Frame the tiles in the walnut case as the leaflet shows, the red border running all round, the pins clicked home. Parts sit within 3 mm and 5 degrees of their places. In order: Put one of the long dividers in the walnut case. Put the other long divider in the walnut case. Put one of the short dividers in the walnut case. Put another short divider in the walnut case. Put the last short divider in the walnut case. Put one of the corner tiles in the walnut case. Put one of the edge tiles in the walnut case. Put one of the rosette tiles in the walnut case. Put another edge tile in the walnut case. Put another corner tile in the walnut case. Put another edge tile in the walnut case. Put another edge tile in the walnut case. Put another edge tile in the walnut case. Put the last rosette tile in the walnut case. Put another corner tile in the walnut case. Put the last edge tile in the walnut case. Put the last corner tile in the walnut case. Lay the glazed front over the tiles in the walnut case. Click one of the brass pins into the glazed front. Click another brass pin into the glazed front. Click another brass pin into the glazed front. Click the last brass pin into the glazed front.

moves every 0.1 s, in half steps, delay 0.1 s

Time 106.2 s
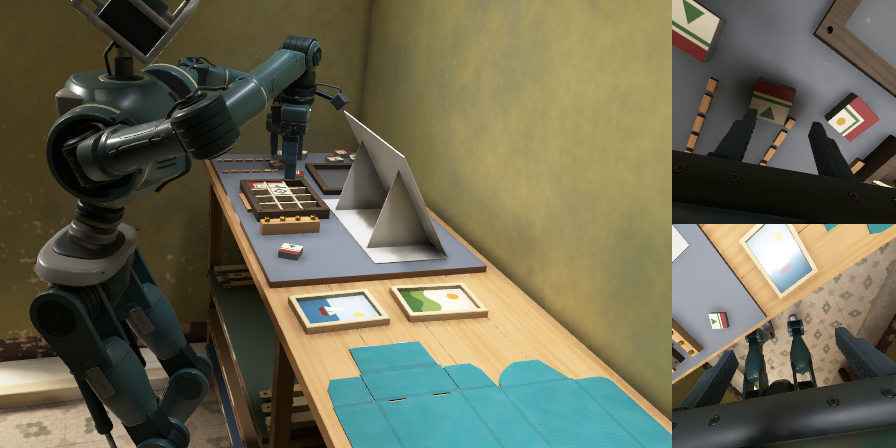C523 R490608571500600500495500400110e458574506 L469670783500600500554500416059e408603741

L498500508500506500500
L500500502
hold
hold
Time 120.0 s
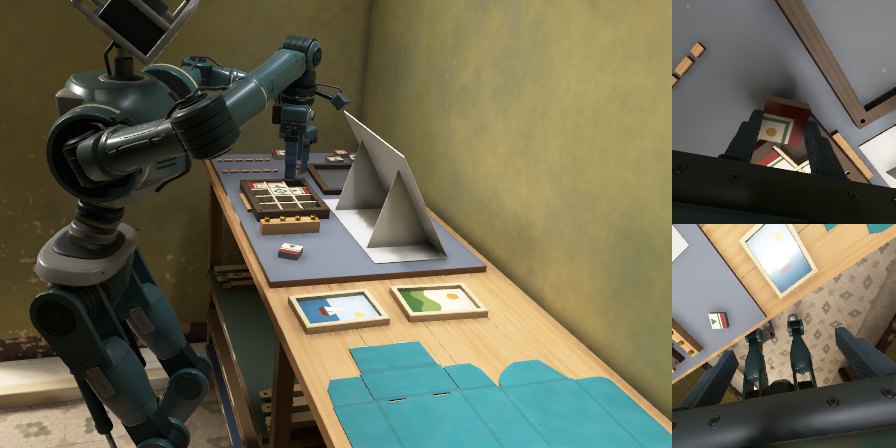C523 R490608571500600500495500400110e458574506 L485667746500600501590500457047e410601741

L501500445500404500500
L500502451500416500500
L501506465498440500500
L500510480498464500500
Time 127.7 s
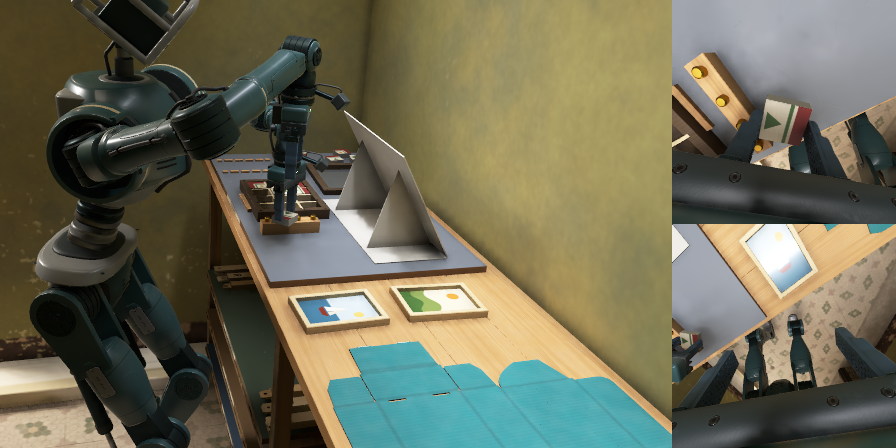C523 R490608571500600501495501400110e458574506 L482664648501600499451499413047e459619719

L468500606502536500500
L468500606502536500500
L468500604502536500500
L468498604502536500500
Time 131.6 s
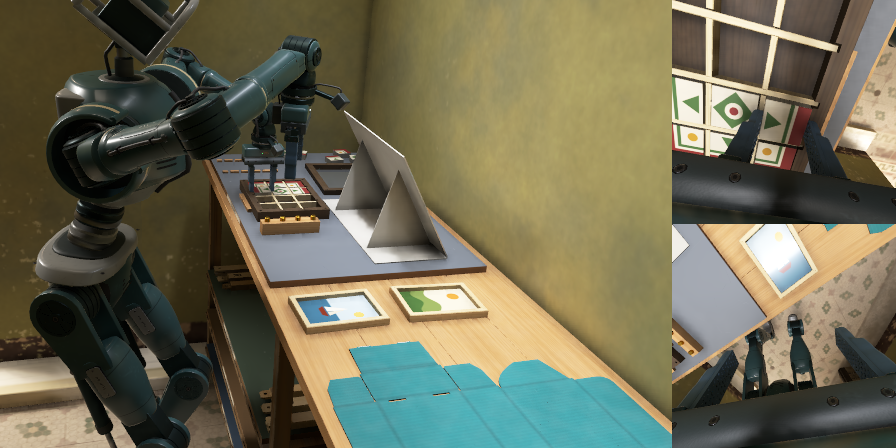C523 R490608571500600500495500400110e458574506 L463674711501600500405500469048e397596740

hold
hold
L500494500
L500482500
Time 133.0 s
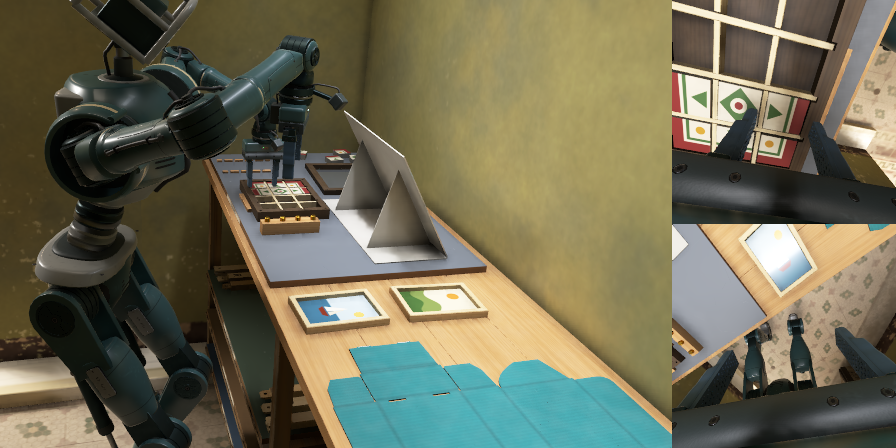C523 R488608572500600501493501400110e454574508 L463670712500600500404500471059e397596743

B485521479
B483525475
B481528472
B479531468
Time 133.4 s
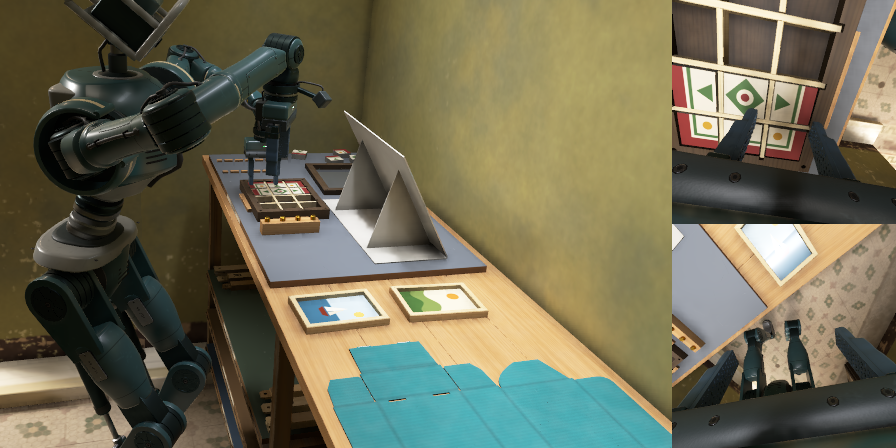C523 R479608576500600500486501401110e440574514 L464670717500600500403500477059e401596753

B477533465
B476535464
B475537463
B474538461
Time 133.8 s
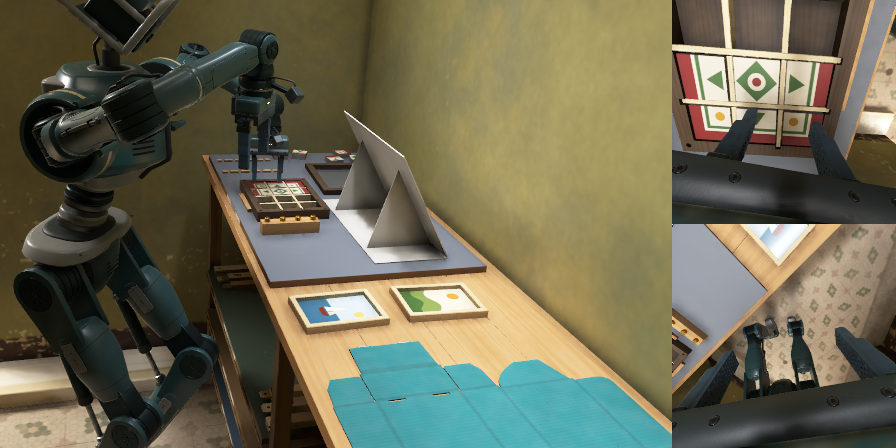C523 R468608581501600500477501403110e426574522 L466670723500600500401500486059e405596763

B474539460
B474539460
B474539461
B475537462
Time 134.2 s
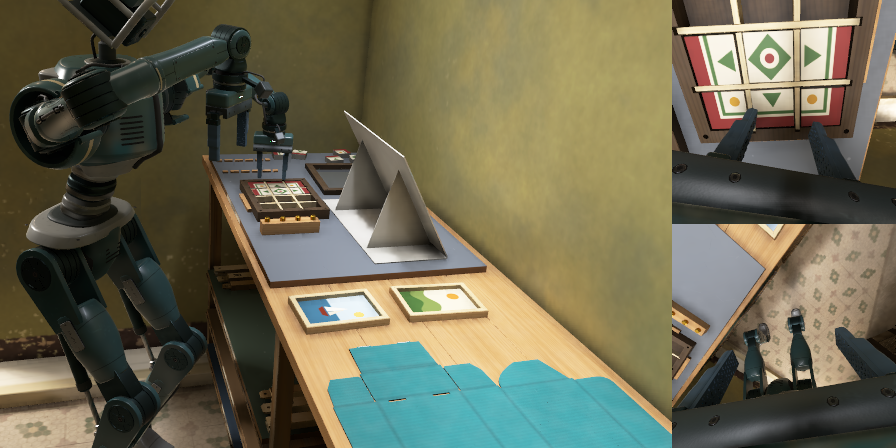C523 R452608591501600500465501406110e400574540 L469670732500600500400500499059e416596782

B476536463
B477534465
B479531468
B480528471
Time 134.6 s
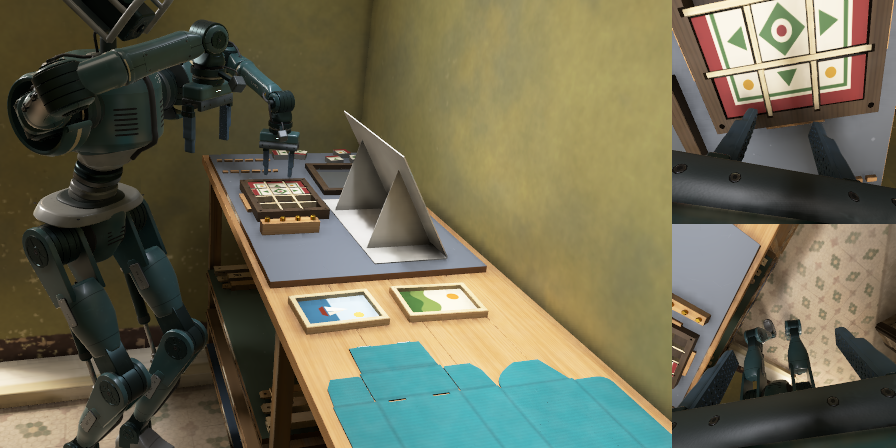C523 R441608600501600500455501411110e384574555 L473671739500600500401500510059e425596794

B482525474
B485522478
B488518482
B491514486
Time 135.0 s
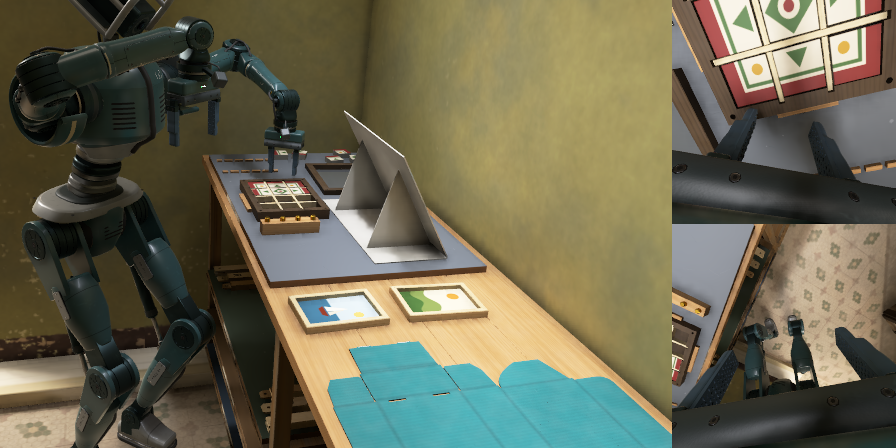C523 R434608607501600500449500414110e376574563 L476670743500600500401500517059e431596800

B493509490
B496505495
hold
hold
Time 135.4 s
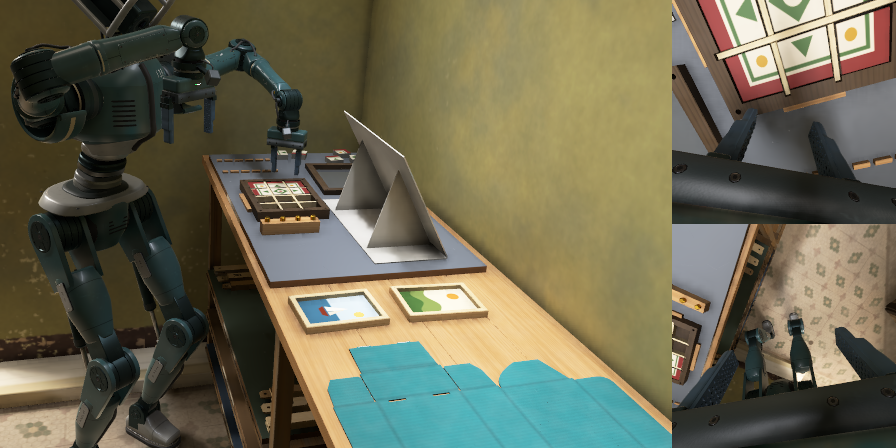C523 R431608610501600500446500416110e372574569 L477670745500600500402500520059e434596803

hold
hold
hold
L501500515500500500497
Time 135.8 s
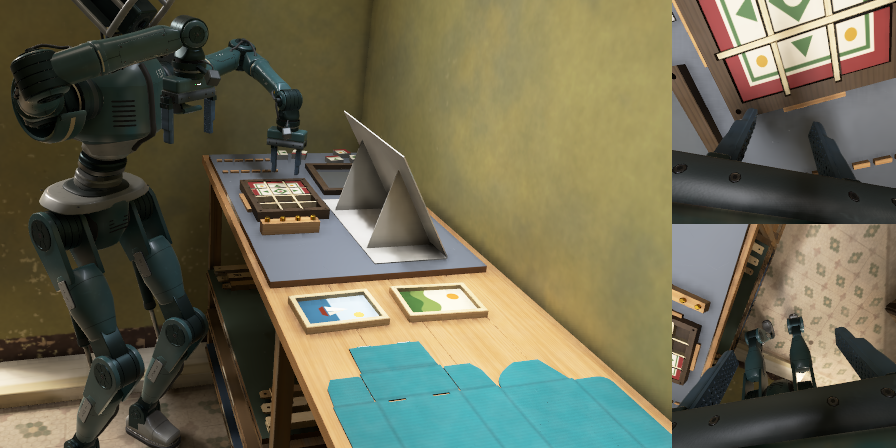C523 R431608610501600500446500416110e372574569 L477670745500600500402500520059e434596803

L502500533500498500500
L505500561500496500500
L509500585500494500500
L509500600500492500500
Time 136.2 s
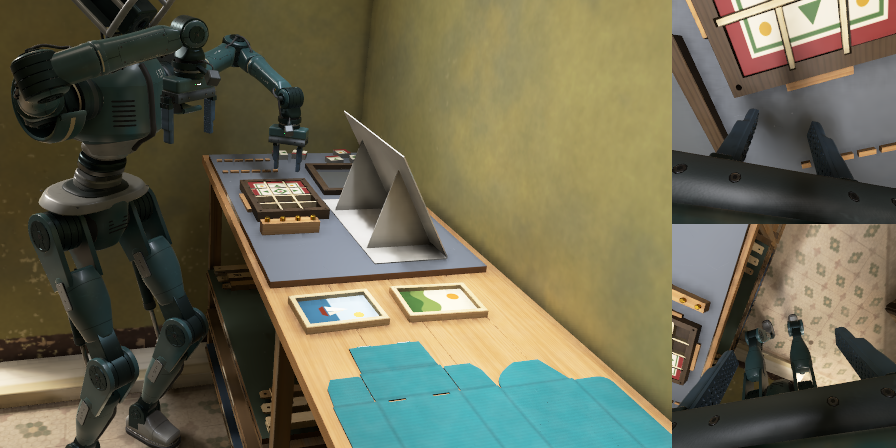C523 R431608610501600500446500416110e372574569 L479670757500600500402500517056e426592805

L509500606502494499500e446482509
L510500608502494499500e452488507
L510500608500492500500e461490504
L511500610500492500500e469490502
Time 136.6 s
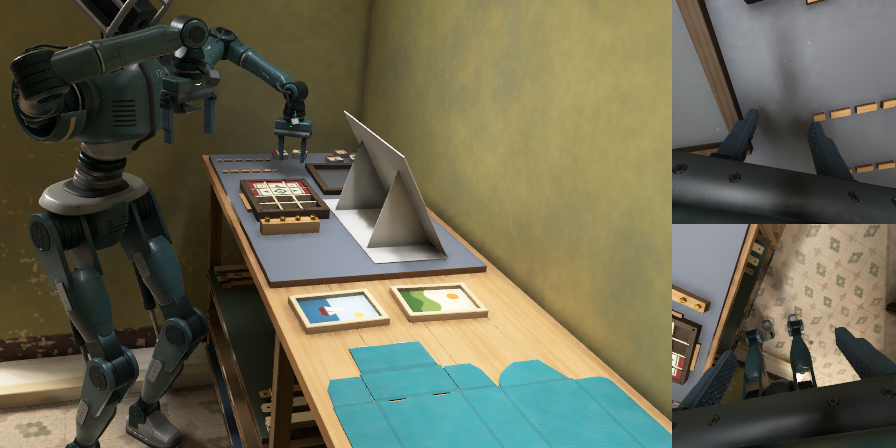C523 R431608610501600500446501416110e372574569 L481670780501600500401501512056e415588807

L510500608500494500500e480500502
L508500609500494500500
L509500606502494499500
L511500604502492499500
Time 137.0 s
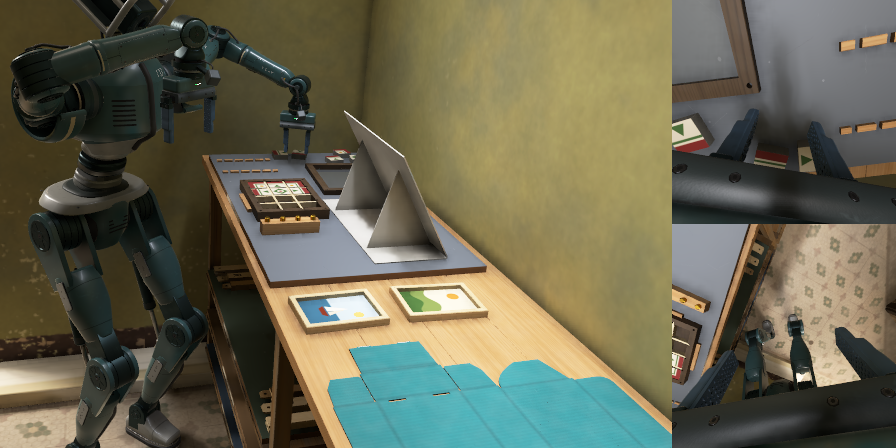C523 R431608610501600500446500416110e372574569 L483670804501600500400501507056e412588807

L509500594500494500500
L506500570500496500500
L504500545
L502500520502498499500
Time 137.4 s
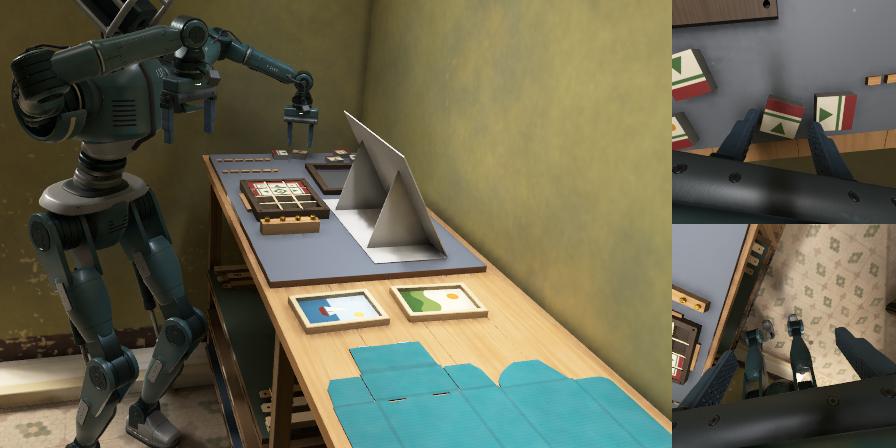C523 R431608610501600500446500416110e372574569 L484670819500600500400500504056e414590807

hold
hold
L500506500500502500500e503508501
L500516500500504500500e503510501
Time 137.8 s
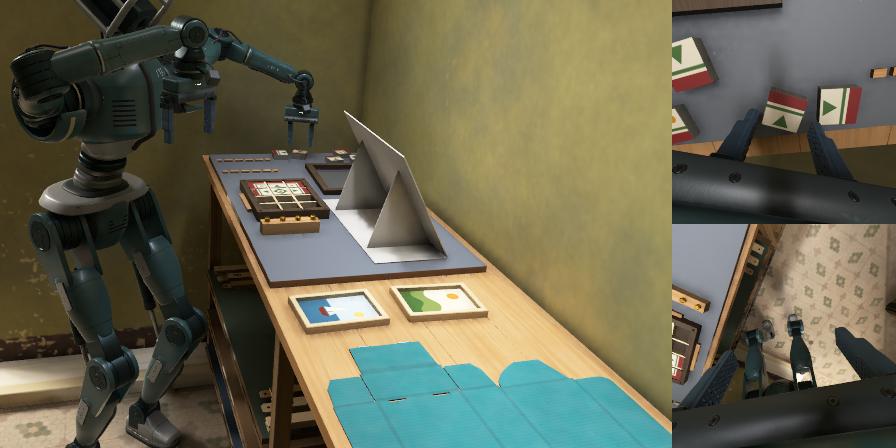C523 R431608610501600500446500416110e372574569 L484671821501600501400501504056e414590807

L500524500500508500500e509510501
L499526498500510500500e511508501
L499524498e506506500
L500520500e506506500
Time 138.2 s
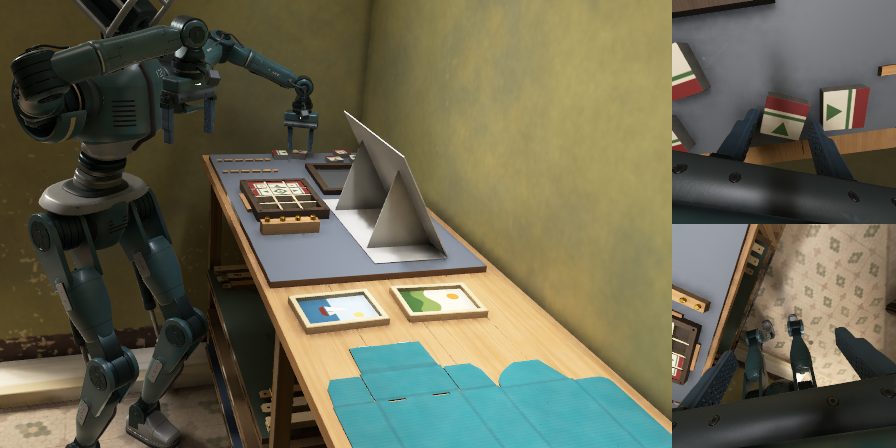C523 R431608610501600500446500416110e372574569 L484676820500600500400500509056e415592807

Le504504501
L500504500
hold
hold
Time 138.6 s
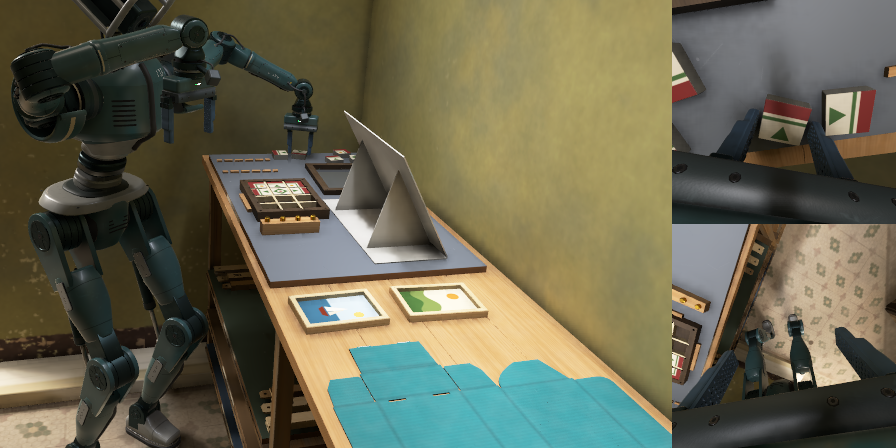C523 R431608610501600500446500416110e372574569 L484678820500600501400500509056e416593807

L500500500500500500460
L500500500500500500460
L500500500500500500460
L500500500500500500490
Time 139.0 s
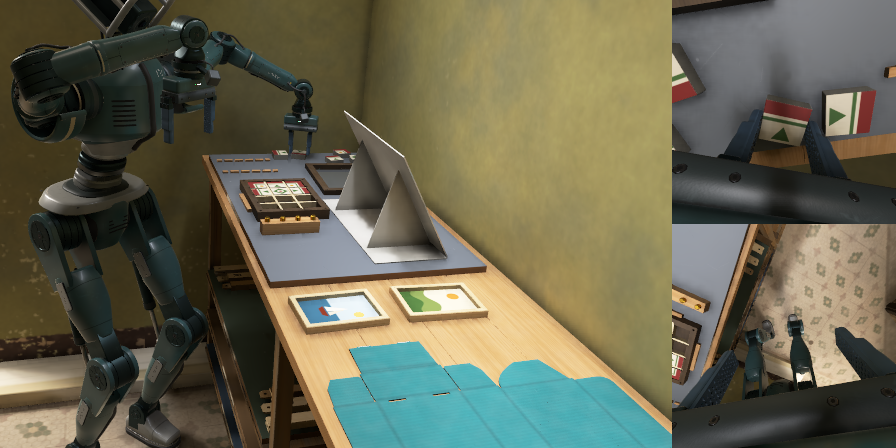C523 R431608610501600500446500416110e372574569 L484678820500600500400500509047e416593807

L500496500500500500490
L500482500500500500490
L501464496
L500454466500498500500
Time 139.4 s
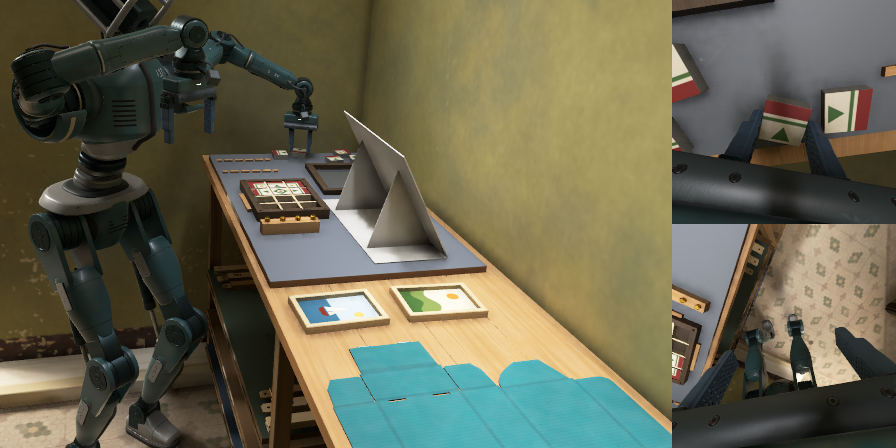C523 R432608610501600500446500416110e372574569 L484674820501600500400501509047e415591807

L500454435500494500500
L499470408501492502500e491488499
L500488397501490502500
L502498390500490500500
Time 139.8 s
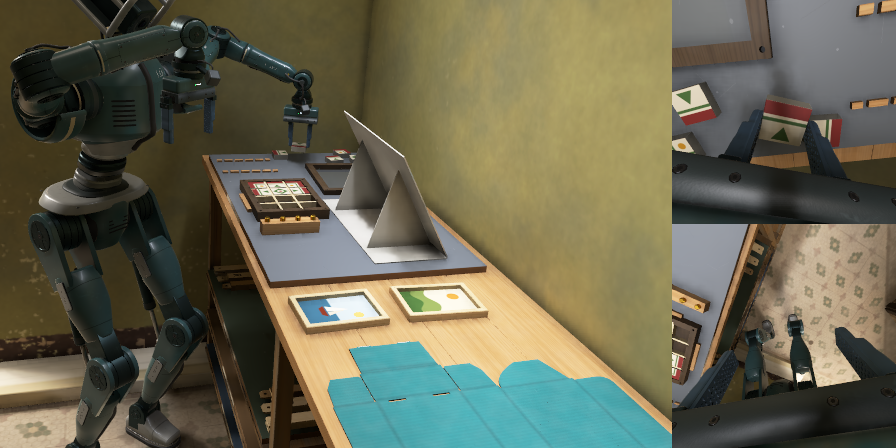C523 R431608610501600500446500416110e372574569 L484667802500600501400500503047e413588807

L502500390500490500500
L500500391498490501500
L500500391498492501500e533514498
L502500390499492498500e542518495
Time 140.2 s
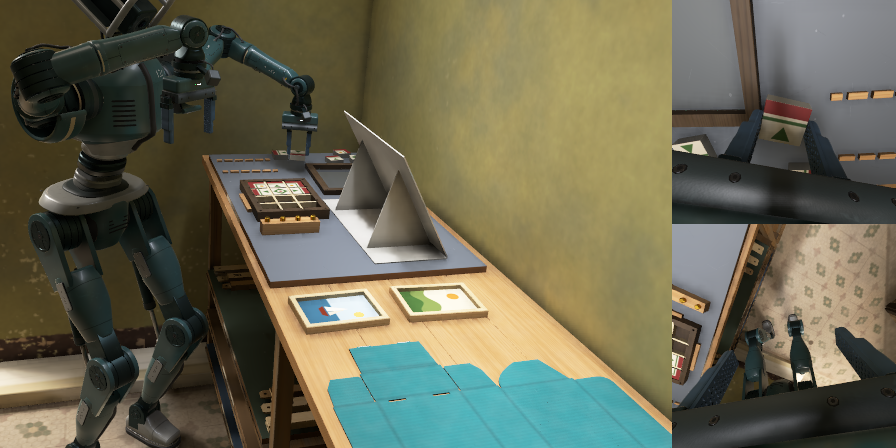C523 R431608610501600500446500416110e372574569 L484667778500600501400500497047e419589806

L502500390499490498500e550522492
L500500391500490500500
L502500390498490501500
L500500391498490501500
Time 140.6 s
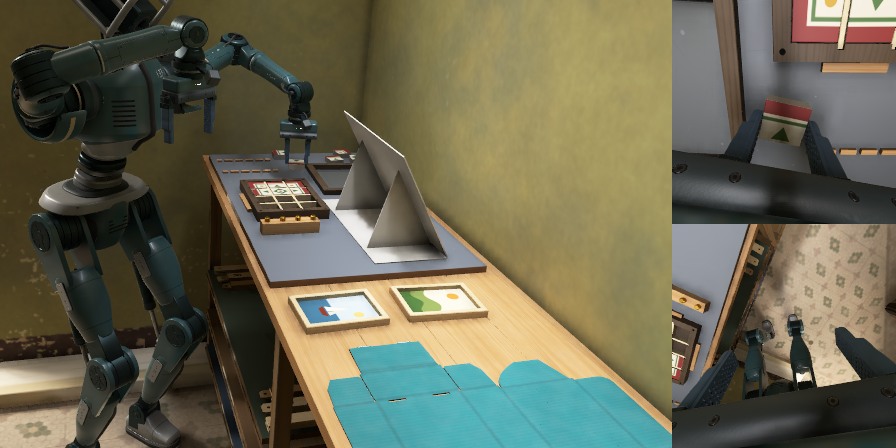C523 R431608610501600500446500416110e372574569 L485668754501600501401501490047e431594804

L501500392500490500500
L500500391500490500500
L502500388498490501500
L502500388498490501500
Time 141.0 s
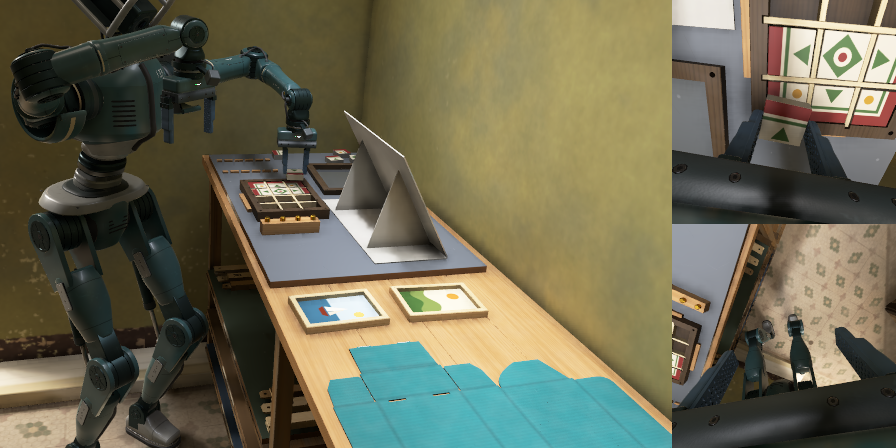C523 R431608610501600500446500416110e372574569 L485668733500600500401500483047e444601798

L500502391498490501500
L500502391500490500500
L501500392500490500500e573538413
L501500394499490498500e564530412
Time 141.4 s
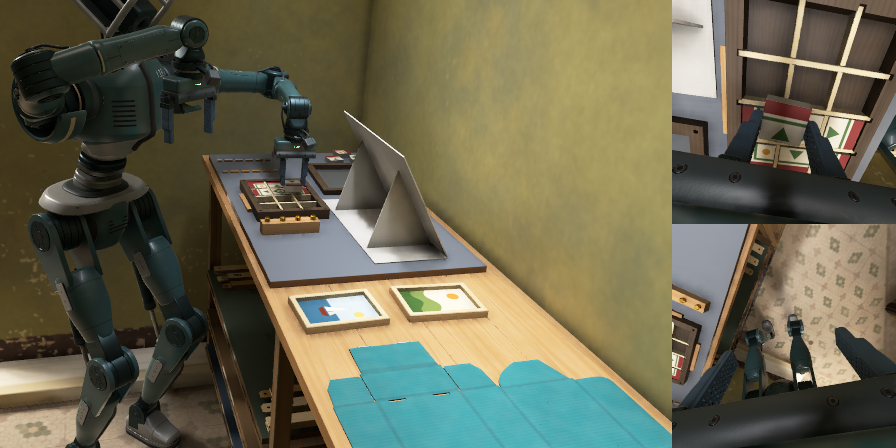C523 R432608610501600500446500416110e372574569 L485668706500600500403500475047e466614779

L501500399497490499500e553526411
L500506422498492501500
L501508451
L501506477
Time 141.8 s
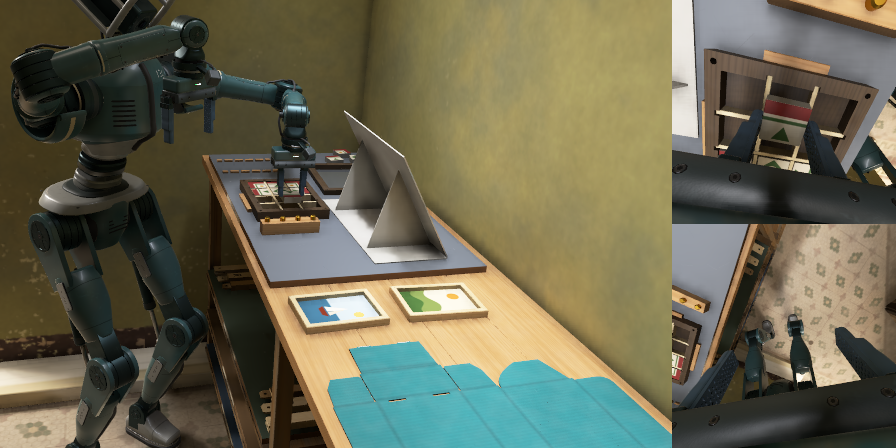C523 R432608610501600500446500416110e372574569 L485669689500600499405500470047e474618764

hold
hold
hold
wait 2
L500502500502498499500
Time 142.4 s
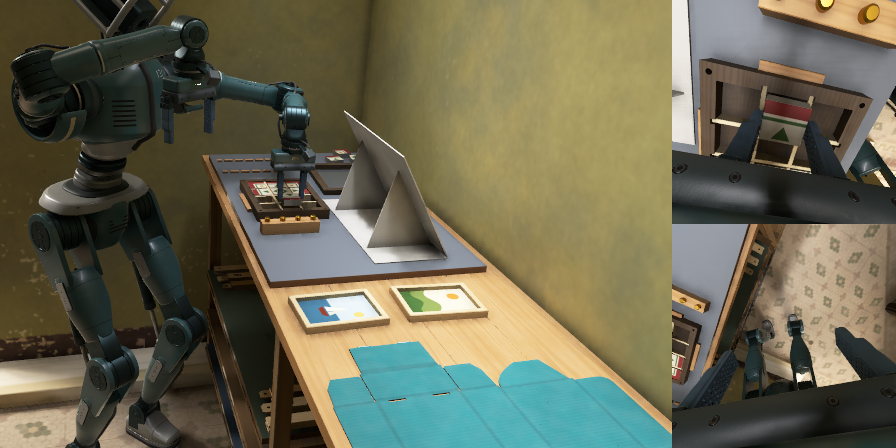C523 R431608610501600500446500416110e372574569 L485669688500600499405500470047e474619763

L502504499
L502508499
L500510500
L498510501
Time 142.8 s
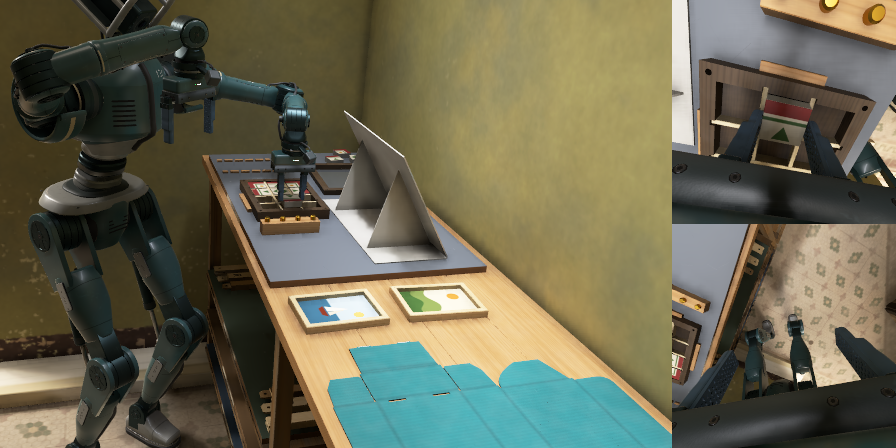C523 R431608610501600500446500416110e372574569 L485671688500600500405500469047e475619763

L500510500
L500512500
L500512500
L500512500
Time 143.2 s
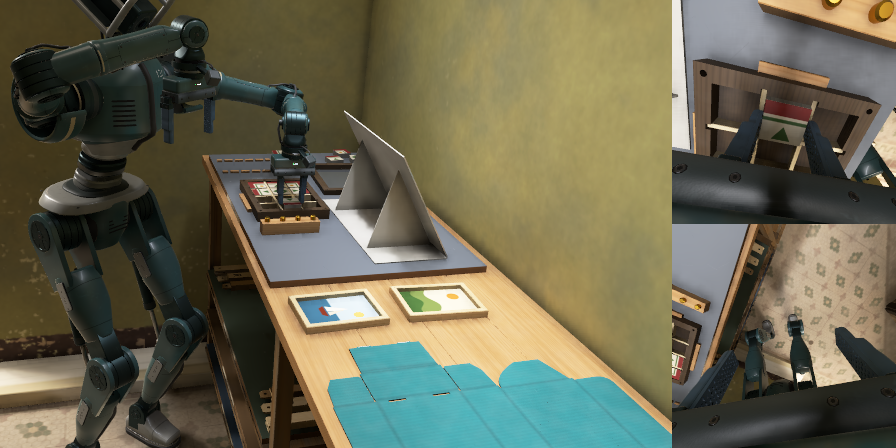C523 R431608610501600500446500416110e372574569 L485673688500600500405500469047e474620763

L500510500
L500506500
hold
hold
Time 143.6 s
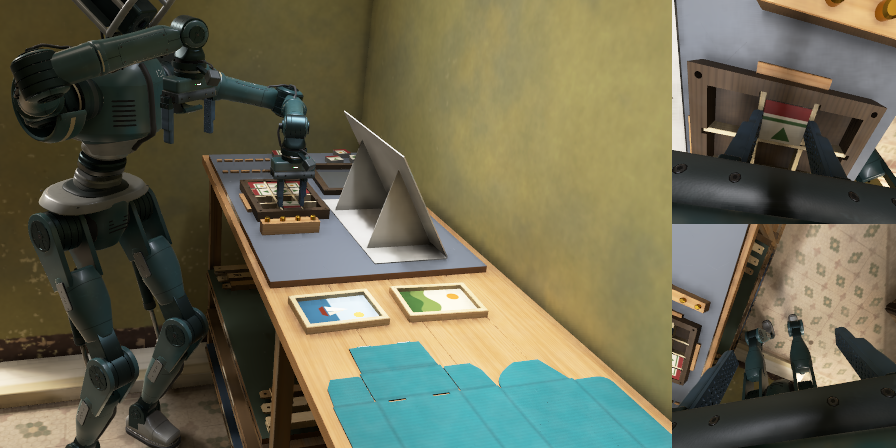C523 R431608610501600500446500416110e372574569 L485675688500600500405500469047e474621763

L500500500500500500512
hold
hold
hold
L500498500
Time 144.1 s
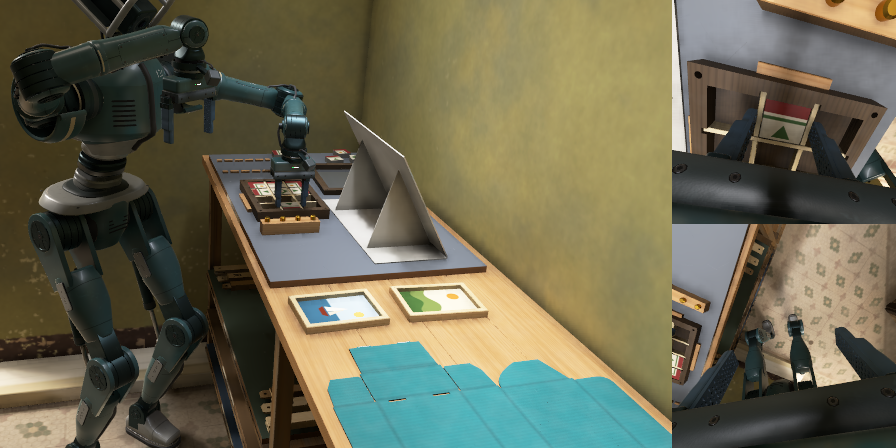C523 R431608610501600500446500416110e372574569 L485675688500600500405500469059e474621763

L499490503
L501480508
L509480533
L516488562500498500500
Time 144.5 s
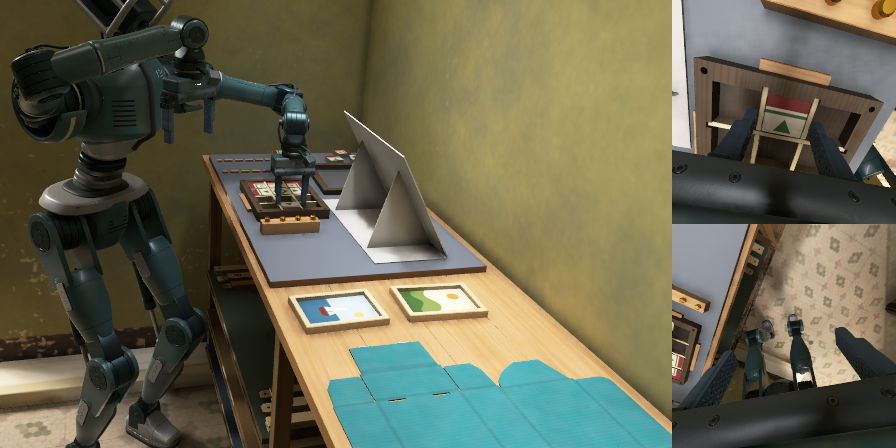C523 R431608610501600500446501416110e372574569 L486672691500600500405500469059e473619766

L520494588500496500500
L523498602500496500500
L524500608
L524500606500498500500
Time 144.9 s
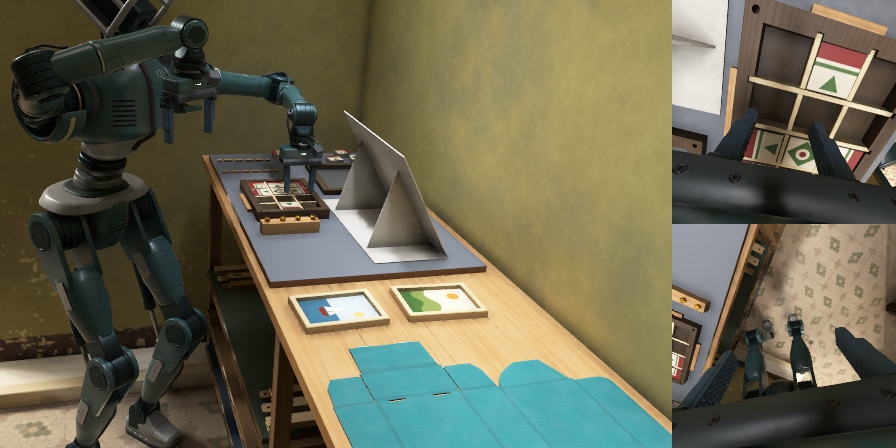C523 R431608610501600500446501416110e372574569 L490671709500600500406500467059e466615778

L526500605500496500500
L526500605502496499500
L526500605
L524500606500498500500
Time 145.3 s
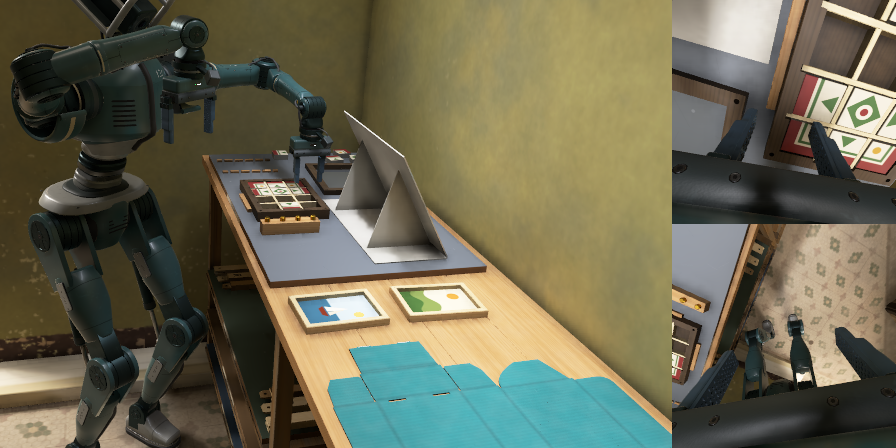C523 R431608610501600500446501416110e372574569 L496671735501600500406501465059e451605794

L524500606500496500500
L524502606500494500500
L524502606e463484521
L524500606500496500500e469486514
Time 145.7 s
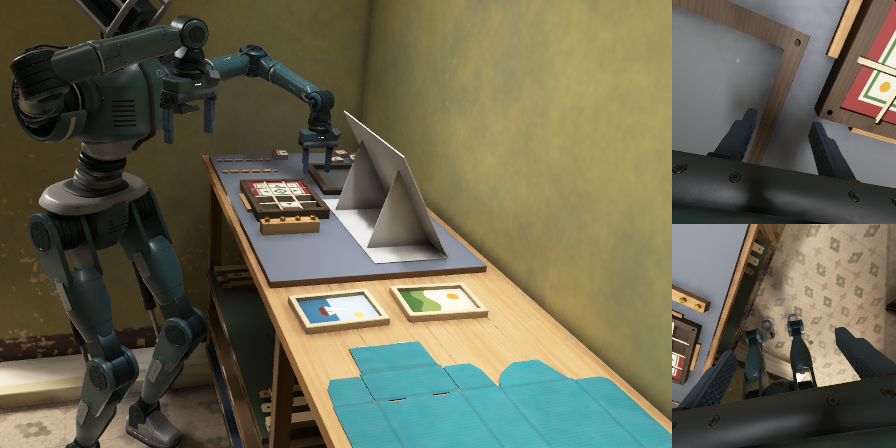C523 R431608610501600500446501416110e372574569 L501671758500600500408501462059e441599800

L526498605e476486510
L524500606500496500500e483492507
L524500608
L526500605500498500500
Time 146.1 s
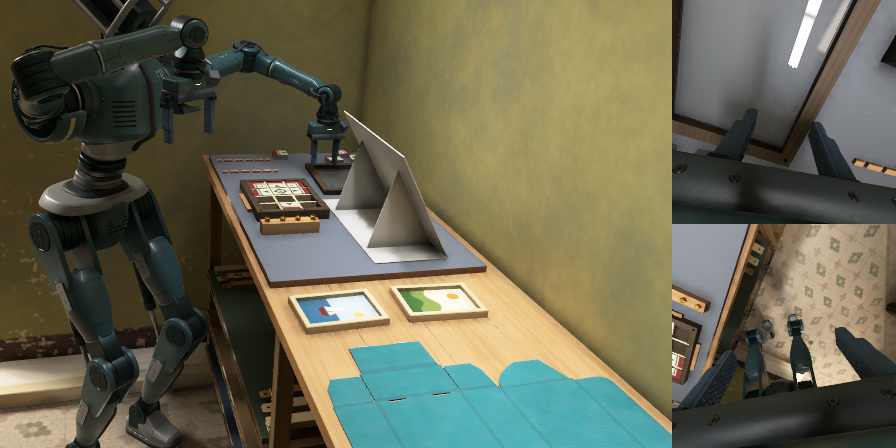C523 R431608610501600500446501416110e372574569 L507671782501600500409500459059e437597802

L526500605502496499500
L525500603
L521500592500498500500
L517500579500498500500
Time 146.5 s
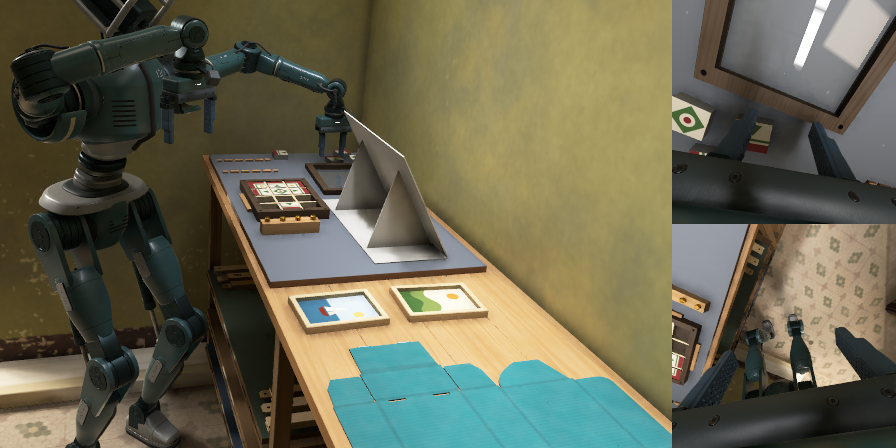C523 R431608610501600500446500416110e372574569 L512671804500600500409500457059e439598801

L513500554
L508500531
L504500513
L501500504
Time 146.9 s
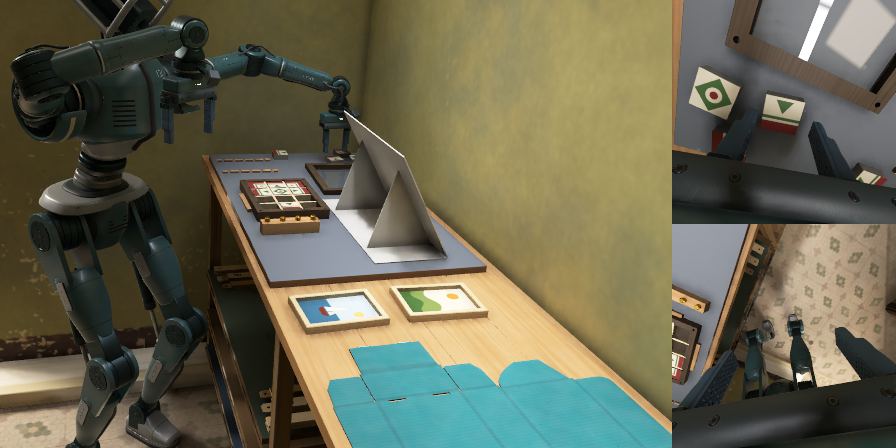C523 R431608610501600500446500416110e372574569 L514671812500600500410500457059e441599800

hold
hold
L500512500
L499526503
L499532503
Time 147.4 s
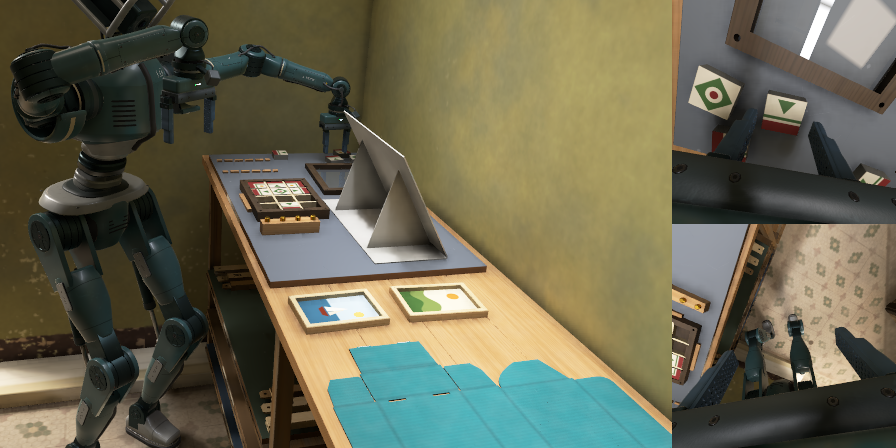C523 R431608610501600500446500416110e372574569 L514674812500600500410500457059e442600800

L501530502500498500500
L500518500
hold
hold
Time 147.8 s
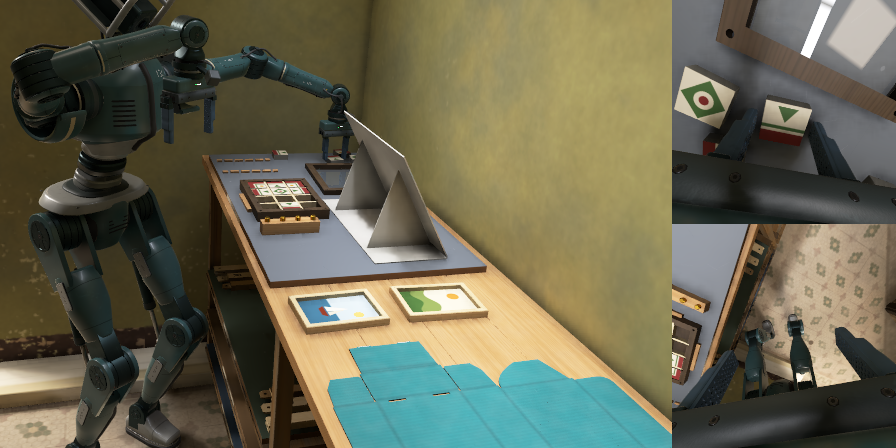C523 R431608610501600500446500416110e372574569 L514678812500600500410500456059e443600799

L498500501500500500460
L500500500500500500460
L500500500500500500460
L500500500500500500460
L500498500500500500490
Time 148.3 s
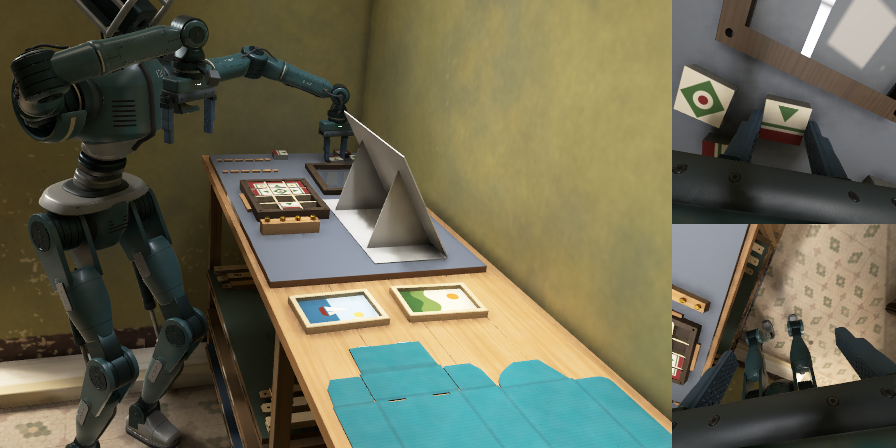C523 R431608610501600500446500416110e372574569 L514678812500600500410500456047e443600799

L500490500500500500490
L499476496500502500490
L493458483502508499500
L485448467502516499500
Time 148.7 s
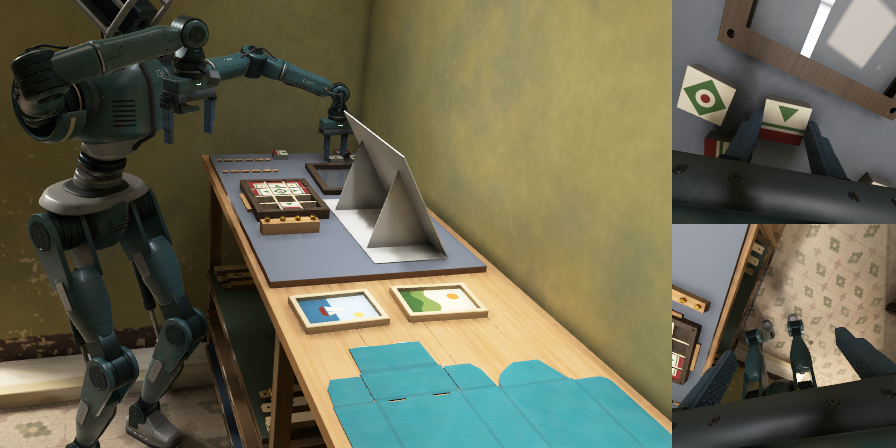C523 R432608610501600500446500416110e372574569 L514674812500600500410501457047e441599800

L473462437500530500500e463484516
L463482413498542501500
L457494400500548500500
L455498401501550502500
